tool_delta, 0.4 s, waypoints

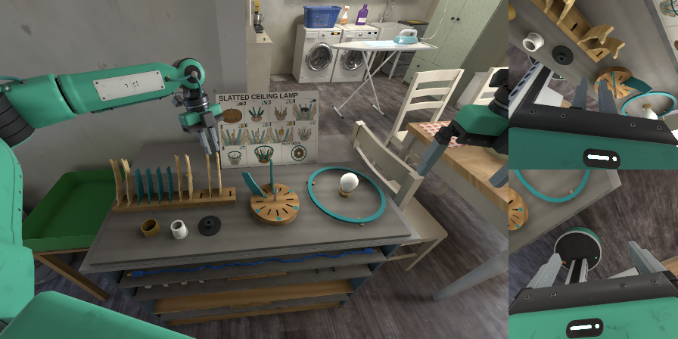R 379 266 279, 0 100 0, 97 0 -24, 110. L -129 379 509, 19 96 -20, 74 -1 67, 17. Base. Head 14 42. Camera 604, 0 67 74, 100 0 0

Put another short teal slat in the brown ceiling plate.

R500500500 L583421476515501551500 B500500500
